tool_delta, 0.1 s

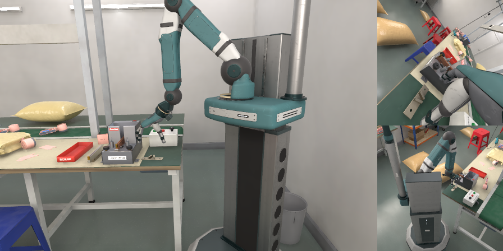R -179 327 1001, 2 98 17, -100 0 9, 96, tips 15 -10 123, 21 103 125, 4 104 126. Base. Camera 419, -1 25 97, 100 2 0

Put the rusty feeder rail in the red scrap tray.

R495503474503501499477t500514501i500487500m500489500 B500500500
